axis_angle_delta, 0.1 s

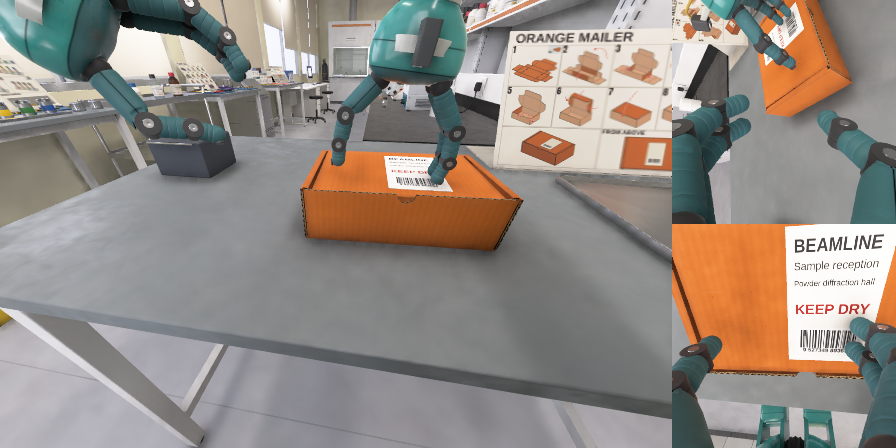R 478 -67 96, 5 11 -99, -11 -99 -11, 110, tips 0 -64 146, 12 64 146, -12 63 146. L 466 122 169, 31 -79 -53, -59 28 -76, 59, tips 0 39 146, 12 -38 147, -12 -38 147. Base. Head 0 34. Camera 195 1 192, 83 0 -56, 0 -100 0

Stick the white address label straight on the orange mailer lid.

right position: 0.2 -0.3 0.1; rotation: 1.00 0.09 0.00 1.1; gripper: 11.0; thumb: 0.0 0.1 0.0; index: 0.0 -0.1 0.0; middle: 0.0 0.0 0.0
left position: 0.0 -0.1 0.0; gripper: 6.0; thumb: 0.0 0.0 0.0; index: 0.0 0.0 0.0; middle: 0.0 0.0 0.0
base: 0.0 0.0 0.0
head: 0.1 -0.1
